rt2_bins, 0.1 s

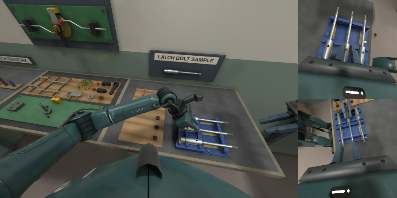R 313 -406 151, 12 71 -69, 99 -16 1, 26. L 368 -205 61, -12 -69 -72, -99 17 0, 20. Base. Camera 110 0 494, 70 0 -72, 0 -100 0

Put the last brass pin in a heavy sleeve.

0 128 128 128 128 128 128 195 128 129 130 128 128 128 210 128 128 128
